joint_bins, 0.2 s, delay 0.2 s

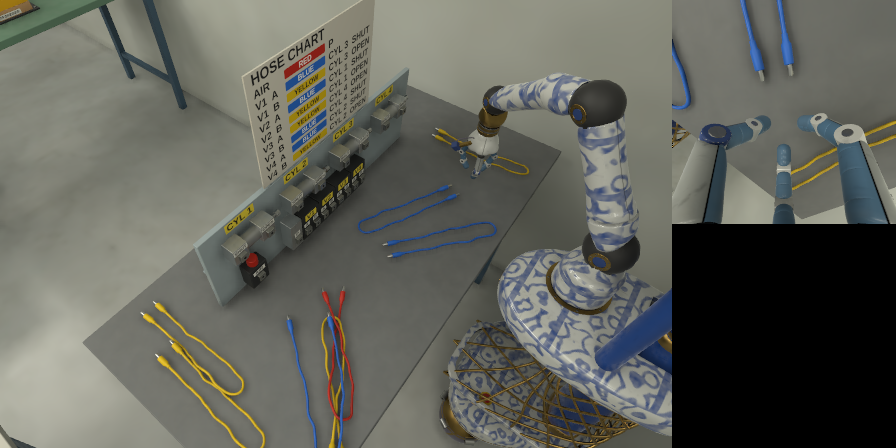R joints 8 26 -21 106 12 51 30, 460 -189 73, 0 0 -100, 42 -91 0, 36, tips 0 -26 147, 23 13 147, -23 13 147. Torso joints 505. Base. Camera 189 832 1042, 38 -48 -79, -78 -62 0

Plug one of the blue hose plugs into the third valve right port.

127 135 142 121 122 126 95 65 128 128 128 128 128 128 128 128 128 128 128 128 128
